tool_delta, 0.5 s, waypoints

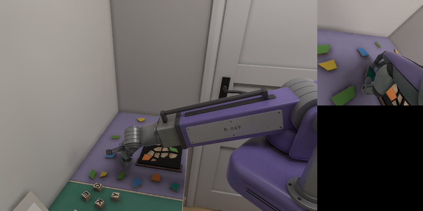R -129 637 672, 0 100 -1, -35 1 94, 11, tips 17 25 104, 18 71 105, 7 32 76, -8 29 69, -16 30 60. Base. Camera 650, 1 47 88, 100 -2 0

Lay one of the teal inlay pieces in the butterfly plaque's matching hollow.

R475536480502503437489t500506498i501494498m500499495r500499496l500500498
